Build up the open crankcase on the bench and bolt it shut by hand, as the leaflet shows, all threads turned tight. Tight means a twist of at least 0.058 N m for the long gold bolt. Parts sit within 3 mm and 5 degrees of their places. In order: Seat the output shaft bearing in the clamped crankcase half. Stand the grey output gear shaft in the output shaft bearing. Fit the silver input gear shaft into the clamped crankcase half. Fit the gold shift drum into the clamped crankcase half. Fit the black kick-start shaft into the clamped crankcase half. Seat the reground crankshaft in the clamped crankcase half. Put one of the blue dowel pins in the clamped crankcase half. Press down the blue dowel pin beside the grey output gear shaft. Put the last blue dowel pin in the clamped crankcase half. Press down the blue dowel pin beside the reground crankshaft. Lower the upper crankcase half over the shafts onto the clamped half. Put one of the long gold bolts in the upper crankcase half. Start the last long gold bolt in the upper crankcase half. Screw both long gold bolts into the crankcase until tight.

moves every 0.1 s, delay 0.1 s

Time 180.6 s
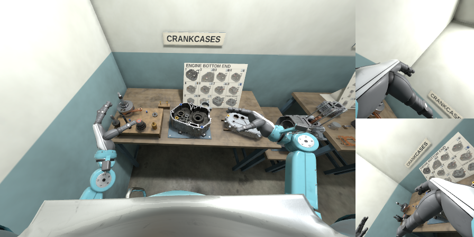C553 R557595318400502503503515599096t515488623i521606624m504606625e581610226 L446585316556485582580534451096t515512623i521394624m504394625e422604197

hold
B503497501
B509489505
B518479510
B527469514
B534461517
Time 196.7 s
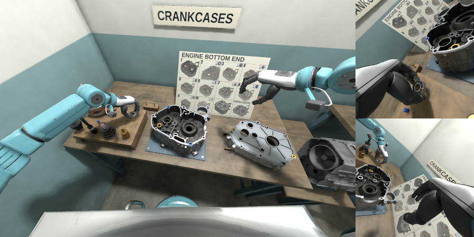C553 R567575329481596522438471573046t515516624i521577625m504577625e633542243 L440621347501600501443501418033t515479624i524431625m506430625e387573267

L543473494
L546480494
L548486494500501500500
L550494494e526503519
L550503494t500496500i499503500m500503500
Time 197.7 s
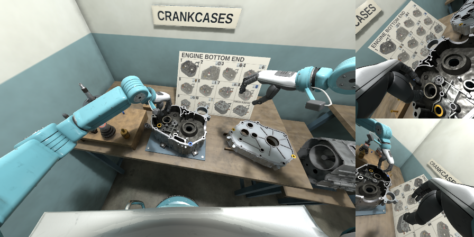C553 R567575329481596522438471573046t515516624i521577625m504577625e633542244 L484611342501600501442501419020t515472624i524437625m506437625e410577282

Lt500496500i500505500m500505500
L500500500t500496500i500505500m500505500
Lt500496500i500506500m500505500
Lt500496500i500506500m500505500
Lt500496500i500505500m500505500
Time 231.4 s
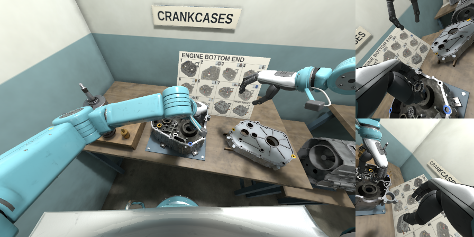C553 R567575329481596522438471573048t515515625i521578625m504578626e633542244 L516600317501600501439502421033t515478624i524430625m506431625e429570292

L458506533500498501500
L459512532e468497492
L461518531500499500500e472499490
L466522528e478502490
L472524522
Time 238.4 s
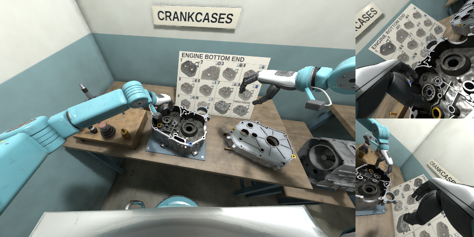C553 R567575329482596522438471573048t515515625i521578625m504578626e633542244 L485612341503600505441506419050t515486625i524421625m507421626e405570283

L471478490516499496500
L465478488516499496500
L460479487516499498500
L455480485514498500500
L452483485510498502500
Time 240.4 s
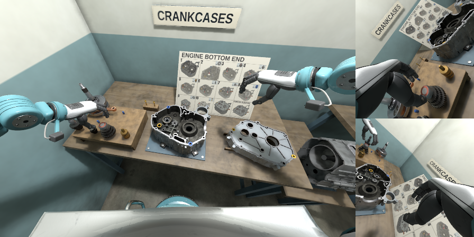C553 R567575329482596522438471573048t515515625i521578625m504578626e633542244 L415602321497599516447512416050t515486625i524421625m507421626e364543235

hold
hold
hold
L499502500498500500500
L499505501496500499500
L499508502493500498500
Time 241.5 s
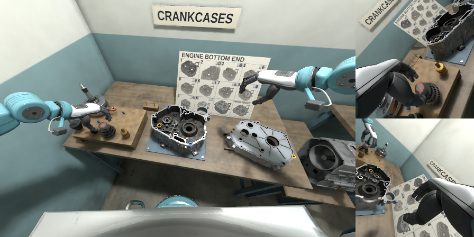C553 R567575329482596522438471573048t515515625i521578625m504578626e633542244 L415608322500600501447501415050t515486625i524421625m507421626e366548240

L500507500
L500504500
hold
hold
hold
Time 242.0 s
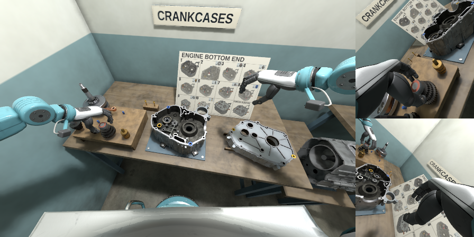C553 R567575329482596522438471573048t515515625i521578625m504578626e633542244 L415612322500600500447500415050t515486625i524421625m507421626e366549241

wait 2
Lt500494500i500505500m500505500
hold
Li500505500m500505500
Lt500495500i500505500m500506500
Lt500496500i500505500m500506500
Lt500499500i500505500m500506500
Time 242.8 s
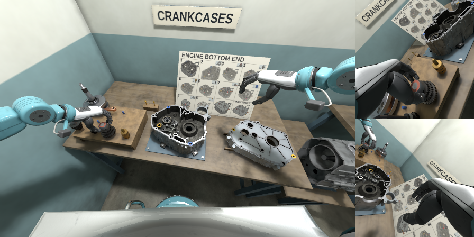C553 R567575329482596522438471573048t515515625i521578625m504578626e633542244 L415612322500600500447500415036t515480625i524428625m506428626e366549241

L500500500t500501500i500505500m500506500
Li500505500m500501500
Lt500498499i499500500m500502499
Lt501486498i499504499m500506498
Lt502476494i498509497m499511496
Lt502473492i498513496m499513495
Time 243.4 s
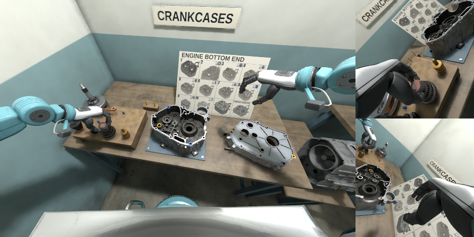C553 R567575329482596522438471573048t515515625i521578625m504578626e633542244 L415612322500600500447500415032t515479624i524432626m507432626e366549241

L500497500t502474492m499514494
L500492500t501473492i499513496
L500485501t501477494i499512497m500513495
L500476501t501474492i498513496m500515494
L501470500t502471491i497514496m500516494
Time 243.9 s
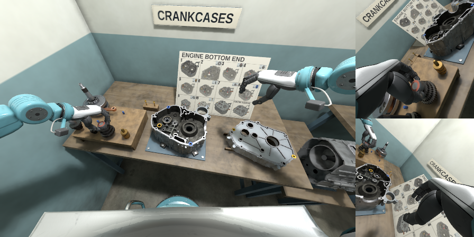C553 R567575329482596522438471573048t515515625i521578625m504578626e633542243 L415610321500600500447500415029t515477624i524434625m506433626e366548240

L501466500t502470490
L507465502
L516463505m499516493e502497511
L528464508e506500523
L536466511
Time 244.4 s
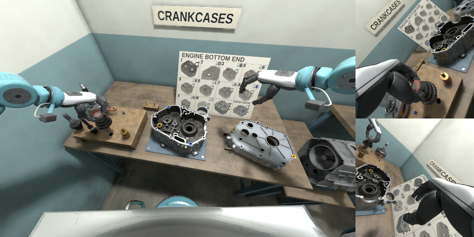C553 R567575329482596522438471573048t515515625i521578625m504578626e633542244 L419592323500600500447500415029t515477624i524434625m506433626e366545241

L542471513
L546475513
L548480513
L550484514500500500500
L551488514
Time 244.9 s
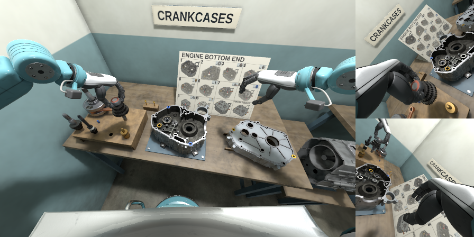C553 R567575329482596522438471573048t515515625i521578625m504578626e633542244 L442580329500600500447500415029t515477624i523434625m505433626e374549261

L551491514
L551495513e535502537
L550500513e536501533
L549505513e537503529
L548510513e538506525
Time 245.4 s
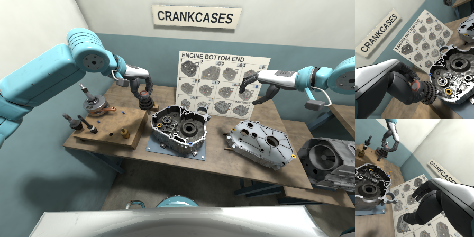C553 R567575329482596522438471573048t515515625i521578625m504578626e633542244 L466579336500600500447500415029t515477624i523434625m505433626e392552282

L541515511e533508519
L530518507e524510511
L518520504t501470490e514511504
L508522501e505511499
R500500499 L502520500e500510497
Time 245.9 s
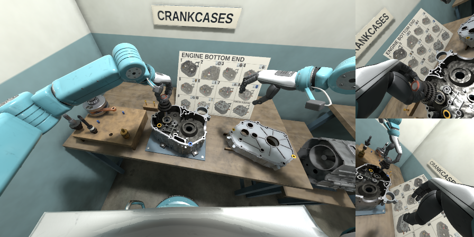C553 R567575329482596522438471573048t515515625i521578625m504578626e633542243 L485589341500600500447500415029t515477624i523434625m505433626e407556290

L499517500e499509496
L499509500e499505498
L500504499e499502499
hold
hold
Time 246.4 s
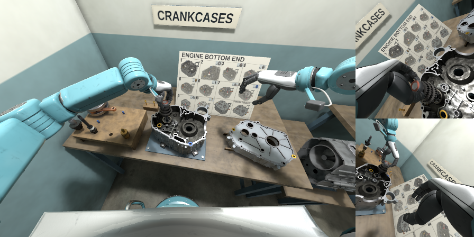C553 R567575329482596522438471573048t515515625i521578625m504578626e633542243 L485596341500600500447500415029t515477624i523434625m505433626e407561289

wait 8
L500499499
L500501499500500499500
L500503499
L500502499
L500503499
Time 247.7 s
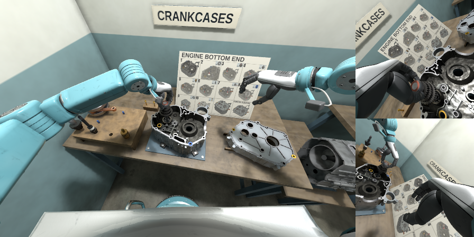C553 R567575329482596522438471573048t515515625i521578625m504578626e633542243 L486598341501600500447501415029t515477624i523434625m505433626e407561289

L500504499
L500508500
L500510500
L500514499
L499518499
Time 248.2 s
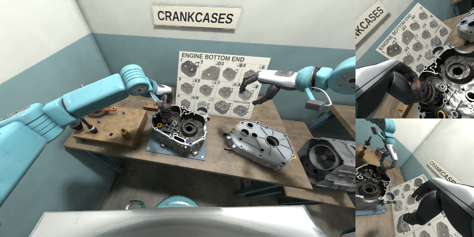C553 R567575329482596522438471573048t515515625i521578625m504578626e633542244 L486601341501600501447501415029t514477624i523434625m505433626e407563288

L498521499
L498521499
L498514499t501473491i499515496m500517494
L498512498
hold
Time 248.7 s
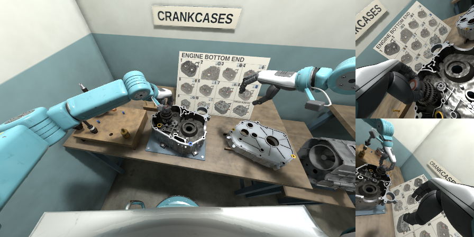C553 R567575329482596522438471573048t515515625i521578625m504578626e633542244 L486605342502600501447502415024t514473624i523436625m505434625e407566287

L498510498
hold
hold
hold
L499505498500500501500t501475492i497512496m500514495
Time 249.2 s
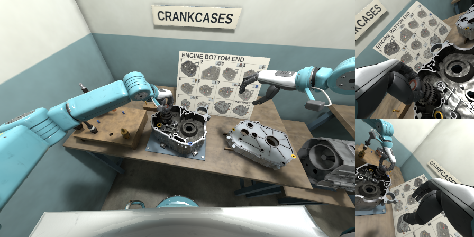C553 R567575329482596522438471573048t515515625i521578625m504578626e633542244 L486606342502600501447502415023t514474624i525437625m506435625e407566287

L499501497501500501500t501479494i497510497m500513496
L499498497502500500500t501482495i498509497m501511496
L499496498t501484496i498508497
L500496499501500500500t500485496m500510496
Lt501485497i498506498m500509497
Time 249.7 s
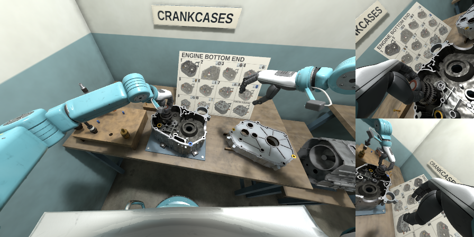C553 R567575329482596522438471573048t515515625i521578625m504578626e633542243 L486605341502600504447504415024t514475624i524437625m507435625e407566286

L501499499t501485497
L500502499t501486497
L500505499m500508497
L500507500t501487497i499505498
L499510500
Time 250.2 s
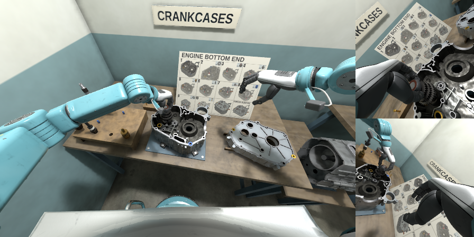C553 R567575329482596522438471573048t515515625i521578625m504578626e633542244 L486606341502600505447505415024t514475624i524437625m506435625e407567286

L499512499
L499514499
L499514499
L499513499
hold
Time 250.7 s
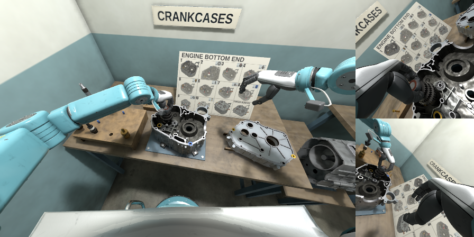C553 R567575329482596522438471573048t515515625i521578625m504578626e633542244 L486607341502600505447505415024t514475624i524437624m506435625e407568286

hold
hold
Lt502487497m500507498
hold
Lt503487497
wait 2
L499507499t501493499i499502500m500504499
L499503499t499500500i500501500m500501500
L499501499t500501500i500499500m500499500e498496501
L499499499t500502500i500498500m500498500
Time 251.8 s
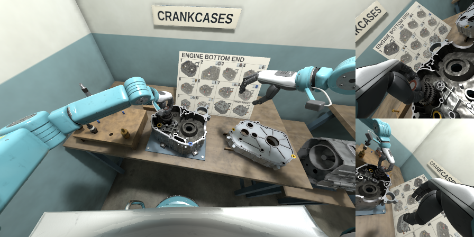C553 R567575329482596522438471573048t515515625i521578625m504578626e633542244 L486608341502600505447505415025t514475624i524437625m506435625e407568286

L499498499t500502500i500497500m500497500
Lt500503500i500498500m500497500
Li500497500m500497500
Lt500501500
hold
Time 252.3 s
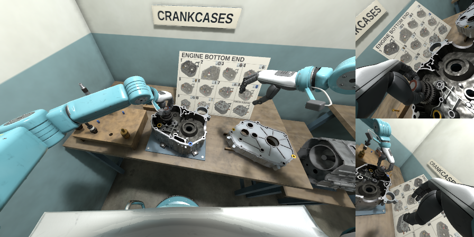C553 R567575329482596522438471573048t515515625i521578625m504578626e633542243 L486608341502600504447504415033t514479624i524433625m506430625e406567286

hold
Li500501500
Lm500501500
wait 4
L500501500
Lm500501499
hold
hold
L499500500t501494500i499504500m500499500
L499500501
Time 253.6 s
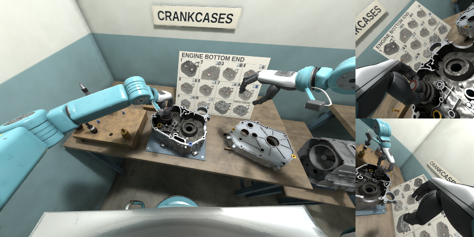C553 R567575329482596522438471573048t515515625i521578625m504578626e633542243 L486608341502600504447504415033t514479624i524432625m506430625e406567286

Lt501495500i500501500
Lt501498500i500501500
L500500500500496500500t501493498i499503499m500503499
L500500500500492500500t501488497i499506499m500505499
L500501501501488500500t501488497i499507498m500506499
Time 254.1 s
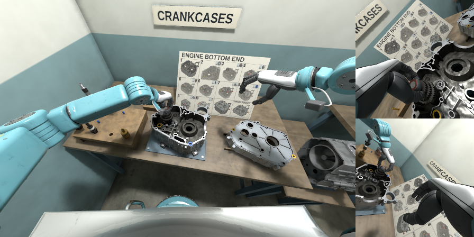C553 R567575329482596522438471573048t515515625i521578625m504578626e633542244 L486608341501600504450504413028t515474624i524434625m506430625e407567286

L500501501501485500500t501490498
L500501500500483500500t501492498m500504499
L500502500500483500500i499505499m500503499
L501502500500487500500t503493499i499504499
L501502500500491500500t503492499
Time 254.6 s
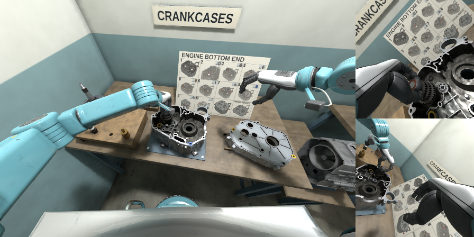C553 R567575329482596522438471573048t515515625i521578625m504578626e633542244 L486608341501600505476505403026t513474624i524435625m507431625e411570287

L500502500500494500500t504491499i499505499m500504499
Lt504489498i499506499
L500503500m499505498
hold
hold
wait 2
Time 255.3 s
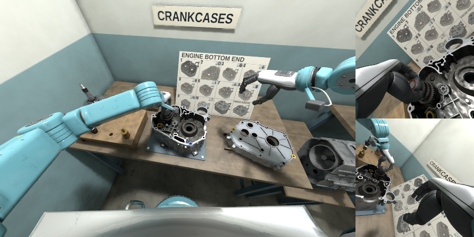C553 R567575329482596522438471573048t515515625i521578625m504578626e633542244 L486608341500600505483505402026t513473624i524435625m506431625e413571287

L500503499
L501503499501500501500
L502503498502503502500
L502503497502506502500
L500503498502507501500
L498503499501507499500
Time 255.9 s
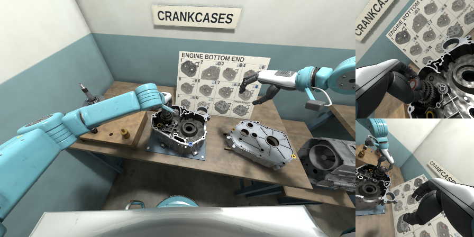C553 R567575329482596522438471573048t515515625i521578625m504578626e633542244 L486608341499600507478507403025t515473624i524434626m506431625e413571287

L497503500499507498500i498507498
L498503501498507498500
L498503503498507499500
L499502503498507500500
L500502502498507502500t499489497m501503499
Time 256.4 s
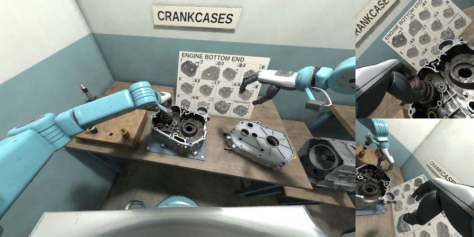C553 R567575329482596522438471573048t515515625i521578625m504578626e633542244 L486608341502600505467506406025t517473624i523434626m506432624e409570286

L502503501499507503500
L503503500500508503500t497489497e500494503
L502502499501508503500
L500502498503507501500
L499502497503507500500
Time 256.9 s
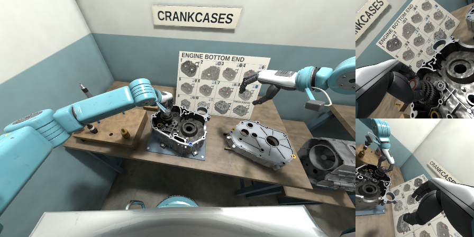C553 R567575329482596522438471573048t515515625i521578625m504578626e633542244 L486608341498600505456504410025t515473624i523434626m506431625e409567287

L498502499501507499500
L498502501499507499500
hold
L499502501499502499500
hold
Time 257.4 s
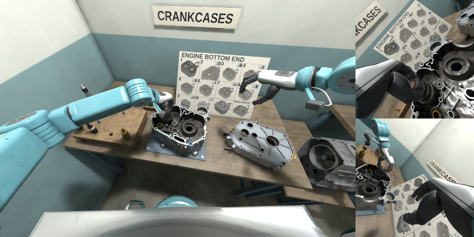C553 R567575329482596522438471573048t515515625i521578625m504578626e633542244 L486609341500600506448505415025t515473624i523434626m506431625e407567286

L499502501500501500500
Lt498490498i500508498
hold
hold
L498503499501501499500
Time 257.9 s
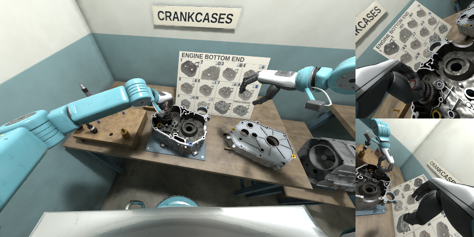C553 R567575329482596522438471573048t515515625i521578625m504578626e633542244 L486609341501600506447505415025t515473624i524435626m507431625e407567286

L497504499502501497500
L497504500500500497500
L498504501
L501500503499501500500t500492498i499505498
L501498502499501502500t500494499i499504499m500503499
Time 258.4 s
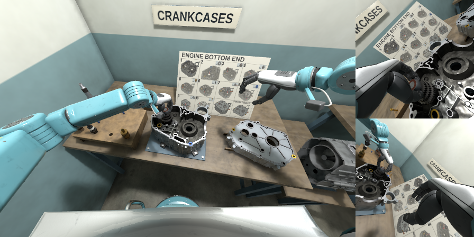C553 R567575329482596522438471573048t515515625i521578625m504578626e633542243 L485610340504600505448507415025t513473624i524435625m507431625e405568284

L502499501500500502500
L502499500501500502500t501494499
L502500499
L501500499502500501500
L500501498502500500500
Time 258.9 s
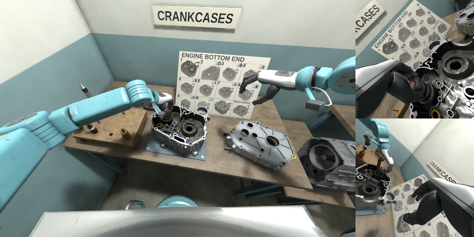C553 R567575329482596522438471573048t515515625i521578625m504578626e633542244 L486610341501600505447505415026t513474624i524436625m507431625e407568286

L499501498502500499500
L498501499501500498500
L498502500500500498500
L498502501499500498500
L499502502498500499500t501493498m500504498
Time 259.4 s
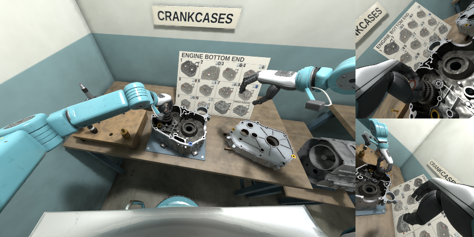C553 R567575329482596522438471573048t515515625i521578625m504578626e633542244 L486610340503600507447508415026t513473624i524435625m507431625e405569285

L500503502498500501500t502492498i499505498
L500503502498500502500t502490498m499505498
L500503501499500502500i499506498
L500504500500500502500
L500504499501500501500
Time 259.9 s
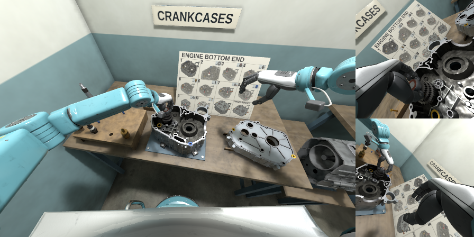C553 R567575329482596522438471573048t515515625i521578625m504578626e633542244 L486610341502600505447505415025t514473624i524435625m506432625e406568286

L500504499502500501500
L499504500501500500500
hold
L499504500499500499500
hold
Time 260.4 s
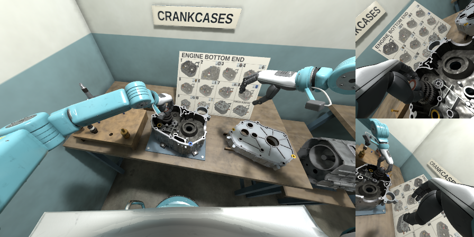C553 R567575329482596522438471573048t515515625i521578625m504578626e633542244 L486611341502600506447506416025t514473624i524435625m506432625e406568285

hold
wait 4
L499504500501499500500
L499505499
L499505500501500500500
L498505500500500499500
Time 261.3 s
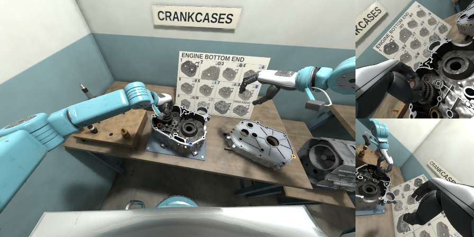C553 R567575329482596522438471573048t515515625i521578625m504578626e633542244 L486611341502600507447507415025t513473624i524435625m506431625e406569285

L498505501498500499500
L499505502
L500505502498500501500
L500505501499500502500
L500505500501500502500
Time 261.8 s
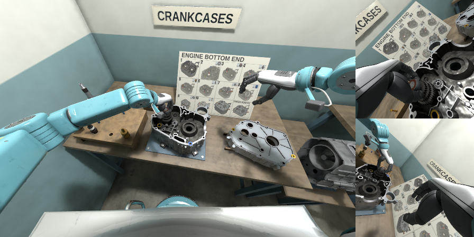C553 R567575329482596522438471573048t515515625i521578625m504578626e633542244 L486611341503600505447506415025t514473624i524435625m506431625e406568285

L500505499502500502500
hold
L499505500500500499500
hold
hold
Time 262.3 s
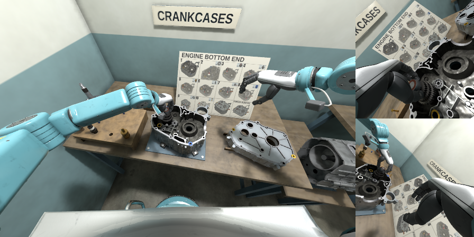C553 R567575329482596522438471573048t515515625i521578625m504578626e633542244 L486611341502600507447507416025t514473624i524435625m506431625e406568285

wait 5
Lt501495499i499503499m500502499
Lt501500500i500500501m500501500
Lt500501500i500499500m500499500
Lt500502500i500498500m500498500
Lt500503500i500497499m500497500
Lt500504500i500497500m500496500
Lt501508500i500493500m500494500
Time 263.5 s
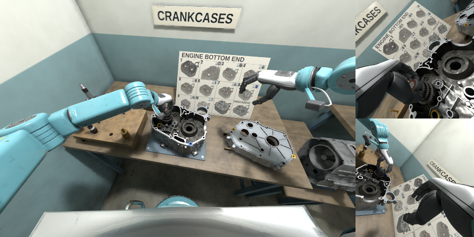C553 R567575329482596522438471573048t515515625i521578625m504578626e633542244 L486611341502600507447507416028t514474623i524433625m506429625e406569285

Lt501509501i500493501m500496501
Lt502507501
Lt501503501
L500495500t500499500
L500487500
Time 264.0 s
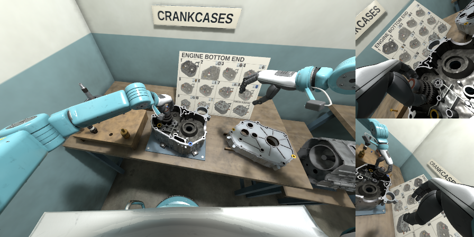C553 R567575329482596522438471573048t515515625i521578625m504578626e633542244 L486612341502600506447507415045t515484625i524425626m506424626e406569285

L499479500t500498500
L498474500e496486505
L494473498503500499500e490486500
L486474497508499497500
L474474495512499497500
